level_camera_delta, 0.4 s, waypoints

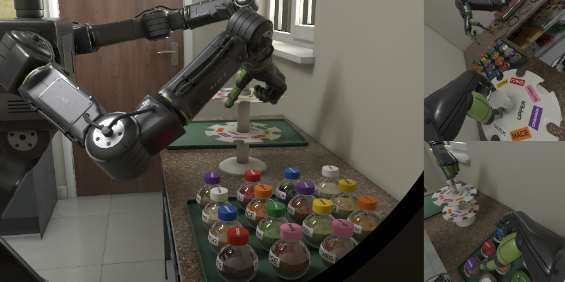R 80 194 944, -33 82 47, 83 1 56, 59, tips 15 -4 125, 15 97 125, 6 44 74, -10 40 66, -21 39 59. L 100 183 1313, 1 100 0, -6 0 100, 24, tips 17 -20 124, 16 -72 125, 6 -45 62, -10 -43 56, -22 -41 51. Base. Camera 489, 0 29 96, 100 0 0

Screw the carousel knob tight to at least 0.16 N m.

R500500500500500500501t500500500i500500500m500500500r500500500l501500499 L500502499501530501485t500472492i503528491m500500500r500501501l501501501 B500501500
